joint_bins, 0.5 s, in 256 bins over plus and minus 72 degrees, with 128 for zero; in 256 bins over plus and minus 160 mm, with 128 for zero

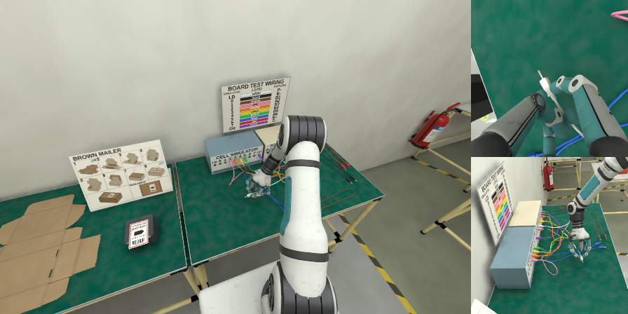R joints 25 49 95 29 58 35, 547 -106 925, -9 49 -87, 15 -85 -50, 39, tips 0 28 100, 11 -2 143, 16 22 109, -16 22 108, -11 -1 144. Torso joints 780. Base. Camera 21 164 1731, 69 -24 -68, -32 -95 0

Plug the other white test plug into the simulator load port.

128 128 128 128 128 128 64 128 128 128 128 128 128 128 128 128 128 128 128 128 128 128 128 128 128 128
